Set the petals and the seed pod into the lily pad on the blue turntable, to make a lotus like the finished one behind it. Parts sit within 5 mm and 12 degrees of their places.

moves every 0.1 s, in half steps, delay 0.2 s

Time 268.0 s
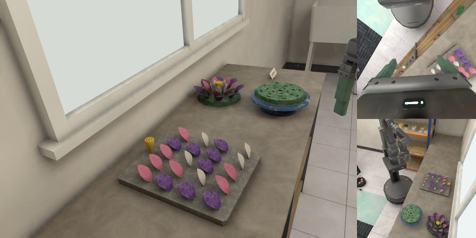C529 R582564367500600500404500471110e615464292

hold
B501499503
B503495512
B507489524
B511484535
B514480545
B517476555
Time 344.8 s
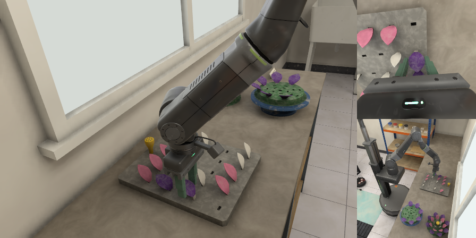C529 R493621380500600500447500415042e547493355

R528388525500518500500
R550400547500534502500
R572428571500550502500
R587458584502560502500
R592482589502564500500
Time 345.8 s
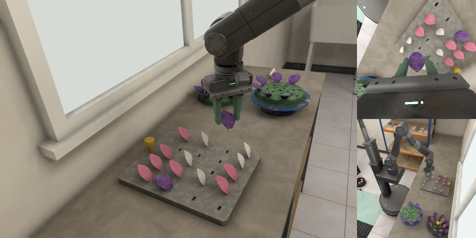C529 R525592412499600503402500479042e579474364

R597498592504566499500
R597498592504566499500
R597500592504568497500
R594500591504568497500
R594500591504568497500
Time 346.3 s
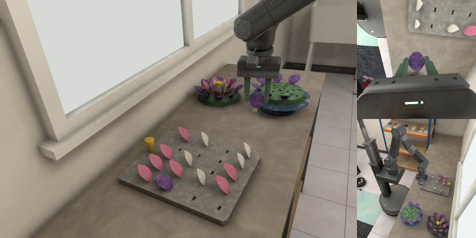C529 R551592437502600504409500541042e587473374

R596500590504568497500
R596500590504568497500
R596500590503566495500
R594500591503566495500
R594500591501566496500
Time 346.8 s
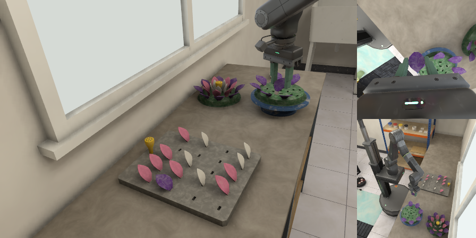C529 R577592461506600503452500588042e593476388

R594500589501564496500
R591506585502554498500
R586514580502538498500
R568530564502522498500
R540548537502510498500
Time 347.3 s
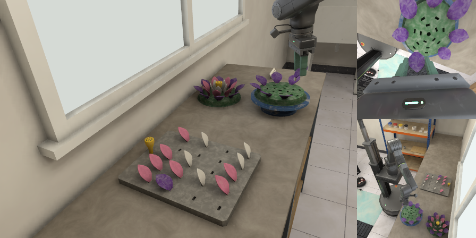C529 R602593486510600499506501600042e601485406

R517552515
R505538503502500500500
R502520498
R499506496
hold
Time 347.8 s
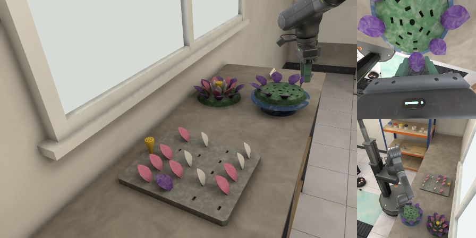C529 R610604493511599498513500599042e604493417

R500498498
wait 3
R499498496
hold
R499496496
hold
